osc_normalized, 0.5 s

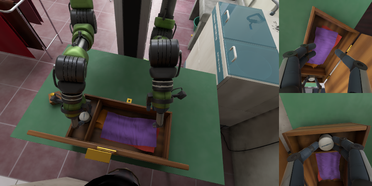R 714 -26 86, 0 0 -100, -100 -1 0, 32, tips 0 -25 145, 12 25 147, -12 24 146. L 678 246 163, 17 0 -98, 94 31 17, 50, tips 0 34 146, 12 -33 147, -12 -33 147. Base. Camera 860 191 651, -48 -2 -88, -19 98 8

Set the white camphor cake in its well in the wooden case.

[-0.001, 0.000, -0.082, 0.000, 0.000, 0.000, 0.71, 0.000, 0.000, 0.000, 0.000, 0.000, 0.000, 0.000, 0.000, 0.000, 0.000, 0.000, 0.000, 0.000, 0.000, 0.000, 0.21, 0.000, 0.000, 0.000, 0.000, 0.000, 0.000, 0.000, 0.000, 0.000, 0.000, 0.000, 0.000]
